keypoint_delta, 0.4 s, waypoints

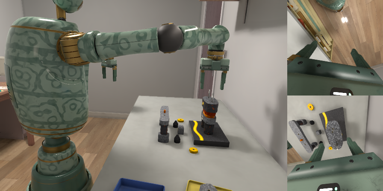R 302 188 862, 1 100 0, 99 -1 -12, 74. L -215 238 1283, 0 100 0, -67 0 75, 110. Base. Camera 422, 1 26 96, 100 -2 0

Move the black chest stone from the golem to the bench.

R500571501499500499499500499 L500500500 B500500500
